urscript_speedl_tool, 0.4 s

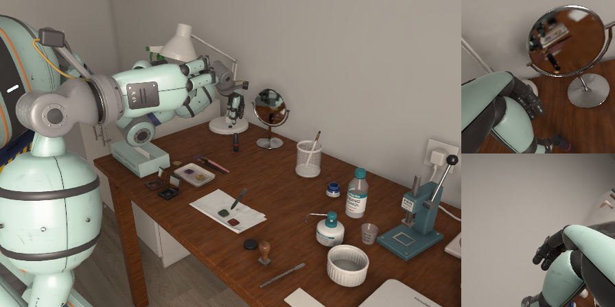R -80 152 598, 21 3 98, 98 -1 -21, 49, tips 15 15 124, 24 79 125, 6 79 125, -10 40 66. L 6 528 1305, -1 100 1, -32 0 -95, 36, tips 15 -21 125, 23 -72 125, 6 -72 125, -10 -40 66. Camera 1412, -1 46 89, 100 3 0

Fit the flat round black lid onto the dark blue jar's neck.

speedl(in_tool([0.003, -0.008, 0.019, 0.11, 0.07, 0.06]), a=5) # right
rq_move(121) # right
set_thumb([0.000, 0.000, 0.000]) # right
set_index([0.000, 0.000, 0.000]) # right
set_middle([0.000, 0.000, 0.000]) # right
set_ring([0.000, 0.000, 0.000]) # right
speedl(in_tool([0.000, 0.000, 0.000, 0.00, 0.00, 0.00]), a=5) # left
rq_move(159) # left
set_thumb([0.000, 0.000, 0.000]) # left
set_index([0.000, 0.000, 0.000]) # left
set_middle([0.000, 0.000, 0.000]) # left
set_ring([0.000, 0.000, 0.000]) # left
